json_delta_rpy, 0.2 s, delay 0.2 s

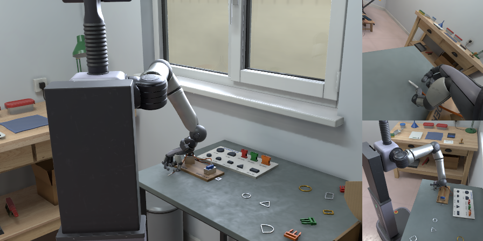R 344 -218 11, -21 15 -96, 58 81 0, 10, tips 15 24 90, 15 55 92, 5 37 63, -8 34 56. Base. Camera -1234 -214 742, 95 -3 -31, -4 -100 -2

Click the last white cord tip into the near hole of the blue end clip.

{"arm": {"position": {"x": -1.7, "y": 0.8, "z": -3.9}}}
